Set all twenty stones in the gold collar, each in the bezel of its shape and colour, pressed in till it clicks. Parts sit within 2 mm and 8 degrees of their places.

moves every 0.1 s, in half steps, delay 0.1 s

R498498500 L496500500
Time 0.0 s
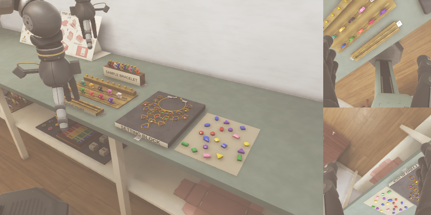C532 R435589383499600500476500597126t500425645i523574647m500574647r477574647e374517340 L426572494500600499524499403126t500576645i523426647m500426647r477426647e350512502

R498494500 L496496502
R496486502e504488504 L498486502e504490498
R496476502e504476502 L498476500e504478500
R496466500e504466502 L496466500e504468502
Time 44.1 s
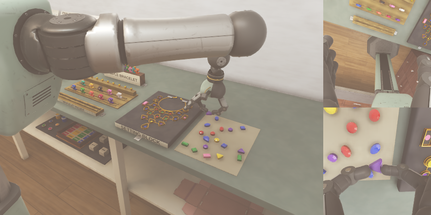C532 R542634448495600503410494544015t500481629i523593637m500513631r477593637e543537376 L408525504500600500594499466126t500576645i523426647m500426647r477426647e360464446

R395494485500476502500i500498501r500498501e500494502
R393496485500476500500r500502499e501496510
R395500487500476500500e494500524
R393502487500476502500i500497502r500499500
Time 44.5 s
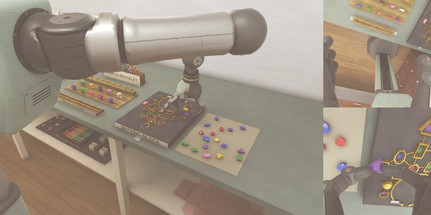C532 R517633445495600502403494525015t500481629i523591638m500513631r477593637e543536378 L408525505500600500594500466126t500576645i523426647m500426647r477426647e360464446

R403508488500476502500t500503498r500499501
R419514489500478500500
R441520492500482500500r500498501
R464522494500486500500r500501499
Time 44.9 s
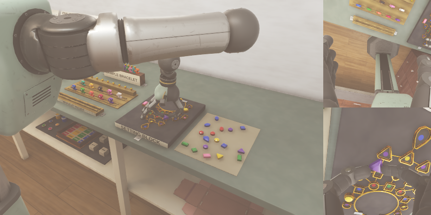C532 R499637442494600501401494508015t500481629i523589640m500514631r477592638e541538385 L408525505500600500594499466126t500576645i523426647m500426647r477426647e360465446

R484518497500492500500
R494508498500496502500r500499500
hold
hold
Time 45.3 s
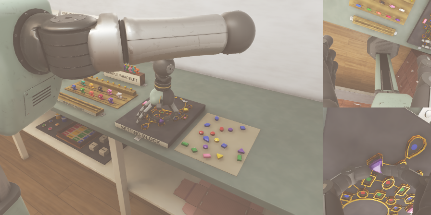C532 R497639442493600500400493504015t500482629i523589640m500514631r477591638e541539386 L408525505500600500594500466126t500576645i523426647m500426647r477426647e360465446

Rr500498501
R500498498
hold
R500500498
R500504498
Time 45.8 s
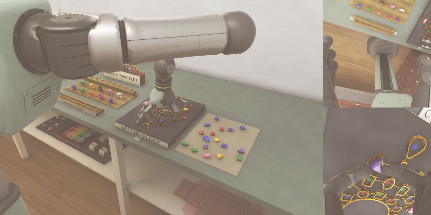C532 R497639442493600501400493504015t500482629i523589640m500514631r477589639e541539386 L408525505500600500594500466126t500576645i523426647m500426647r477426647e360465446

R500504498
R498504498
hold
R498500498
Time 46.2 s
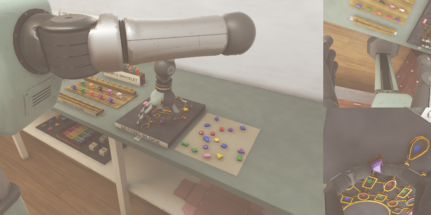C532 R497641442493600501400493504015t500482629i523589640m500514631r477589639e541540386 L408525505500600500594500466126t500576645i523426647m500426647r477426647e360465446

hold
hold
hold
Rt500502499
hold
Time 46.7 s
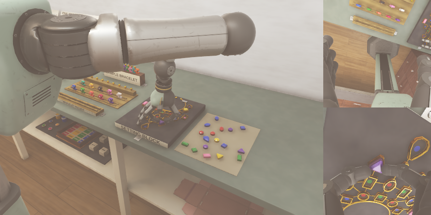C532 R498641442493600501400493504015t500482629i523589640m500514631r477589639e541540386 L408525505500600500594500466126t500576645i523426647m500426647r477426647e360465446

R498500498
hold
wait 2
Rt500501500m500498499
Rt500500499m500499500
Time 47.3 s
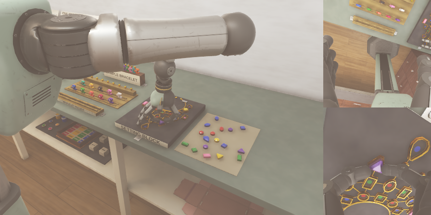C532 R497641442493600501400493504015t500482629i523589640m500514631r477589639e541540386 L408525505500600500594500466126t500576645i523426647m500426647r477426647e360465446

Rt500499500m500501500
hold
Rt500498500m500502500
Rt500497500i500504497m500504500r500504498
Rt500499500i500509494r500508494
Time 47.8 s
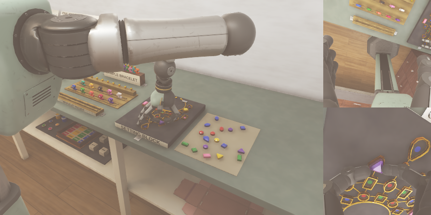C532 R498641442493600501400493504018t500480629i523589639m500516631r477590639e541540386 L408525505500600500594500466126t500576645i523426647m500426647r477426647e360465446

Ri500511492r500510493
Ri500509493r500509493
Ri500505495
R498494498r500504497
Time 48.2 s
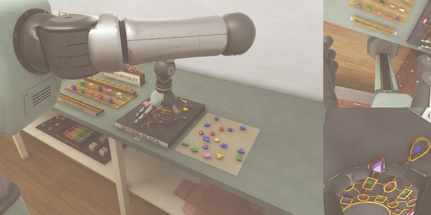C532 R498641442493600501400493504021t500480629i523598633m500518631r477600631e541540386 L408525505500600500594500466126t500576645i523426647m500426647r477426647e360465446

R500490498500500504500
R488488499501500508500
R468488500500500506500
R466496500500500504500i500504496e495494516
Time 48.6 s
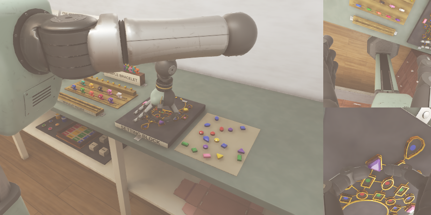C532 R495639442489599501401489504021t500480629i523598634m500518631r477602629e541540385 L408525504500600500594500466126t500576645i523426647m500426647r477426647e360465446

R482510499e497500516
R496518500
R502522498
R502522496t500498503
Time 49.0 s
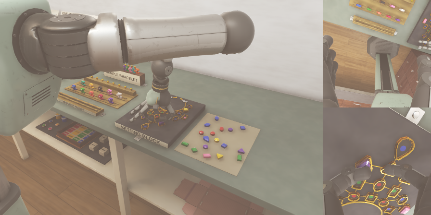C532 R493640442489599501401489504018t500483625i523597634m500518631r477602629e541539386 L408525505501600500594499466126t500576645i523426647m500426647r477426647e360465446

Rt500496505i500504497
Rt500495507
Rt500494508
Rt500493509i500504496
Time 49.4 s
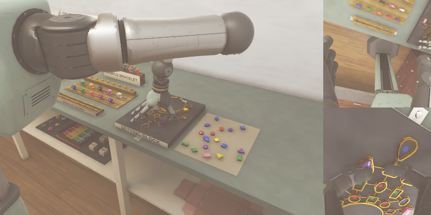C532 R493641442490599501401489504016t500484624i523599632m500518631r477602629e541540387 L408525504501600500594499466126t500576645i523426647m500426647r477426647e360465446

R500506494t500492510
R502488494t500490510i500504497
R515478489498496500500t500490510
R535482484500490500500t500491507
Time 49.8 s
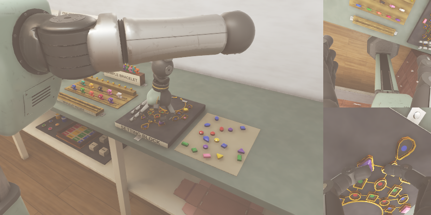C532 R495639441490599500401490503023t500478632i523601630m500518631r477602629e541539385 L408525505501600500594499466126t500576645i523426647m500426647r477426647e360465446

R555488479500484500500t500499500i500501499
R574494469500480498500t500504496
R586500467502476498500t500505495
R588504466502474498500t500504496
